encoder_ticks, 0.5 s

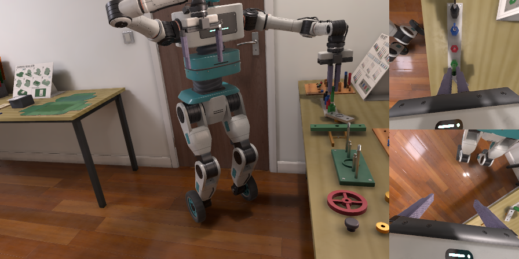R joints 121 50 -98 113 -66 97 -117, 388 -209 1076, 0 0 -100, 0 100 0, 128. L joints 65 53 -64 86 75 -94 -4, 506 350 863, -1 0 -100, 54 84 0, 13. Torso joints 359. Base. Camera 1389 -688 1264, -86 34 -39, 42 90 -13
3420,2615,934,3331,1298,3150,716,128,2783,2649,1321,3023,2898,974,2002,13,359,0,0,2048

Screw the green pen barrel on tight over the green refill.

3419,2616,933,3331,1297,3148,716,128,2803,2652,1290,3018,2913,989,1302,0,360,0,0,2048
